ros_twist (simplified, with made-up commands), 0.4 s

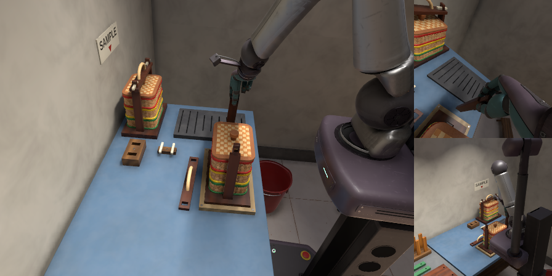R 376 -264 233, 2 3 -100, 13 -99 -3, 7, tips 15 36 126, 22 59 125, 3 57 125, -10 40 66, -21 39 60. Base. Camera 398 548 717, 6 -77 -63, -99 -13 6

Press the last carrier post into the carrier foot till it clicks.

twist: {linear: {x: -0.003, y: 0.083, z: -0.001}, angular: {x: 0.02, y: 0.01, z: 0.01}}
gripper: {position: 0.000}
thumb: {thumb_x: 0.000, thumb_y: 0.000, thumb_z: 0.000}
index: {index_x: 0.000, index_y: 0.000, index_z: 0.000}
middle: {middle_x: 0.000, middle_y: 0.000, middle_z: 0.000}
ring: {ring_x: 0.000, ring_y: 0.000, ring_z: 0.000}
little: {little_x: 0.000, little_y: 0.000, little_z: 0.000}
cmd_vel: {linear: {x: 0.000, y: 0.000}, angular: {z: 0.000}}
